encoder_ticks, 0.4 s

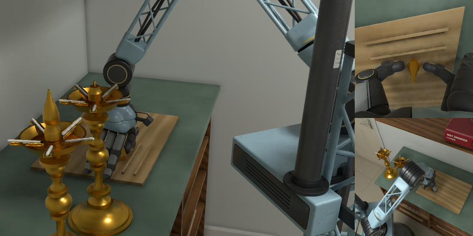R joints -24 42 20 112 -27 30 -67, 527 392 23, 0 0 -100, -64 77 0, 42, tips 0 -34 158, 30 122 159, 0 32 160, -30 125 157. Torso joints 546. Base. Camera -689 796 756, 81 -39 -43, -42 -91 3
1774,2528,2275,3323,1739,2389,1288,42,0,-34,158,30,122,159,0,32,160,-30,125,157,546,0,0,2048

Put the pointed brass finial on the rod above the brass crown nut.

1772,2530,2273,3324,1737,2385,1290,42,0,-34,158,30,125,156,0,32,160,-30,125,157,546,0,0,2048
